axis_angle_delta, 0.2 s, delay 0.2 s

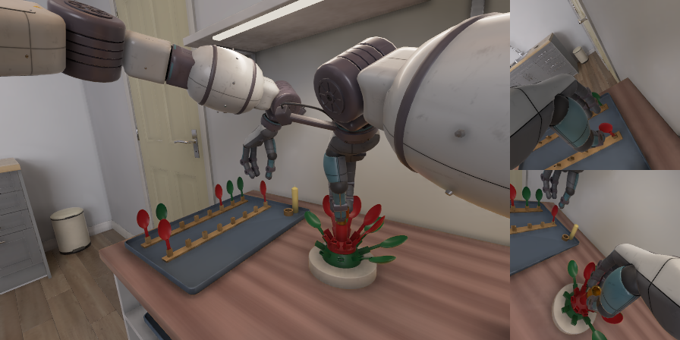R 784 51 133, 0 0 -100, 93 38 1, 17, tips 21 39 153, 34 75 154, 9 77 154. L 930 392 129, 2 0 -100, 5 -100 1, 37, tips 21 -29 153, 34 -87 155, 9 -87 155. Base. Camera 348 -147 323, 70 68 -23, 68 -73 -7

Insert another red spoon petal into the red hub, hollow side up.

right position: 0.0 0.0 -0.3; rotation: -0.43 0.90 -0.07 0.3; gripper: 0.2; thumb: 0.3 2.3 -0.7; index: -0.2 -1.0 -0.3; middle: 0.0 -1.0 -0.3
left position: 0.0 0.0 -0.1; rotation: 1.00 0.04 0.07 0.4; gripper: 3.8; thumb: 0.0 0.0 0.0; index: 0.0 -0.1 -0.1; middle: -0.1 -0.1 0.0
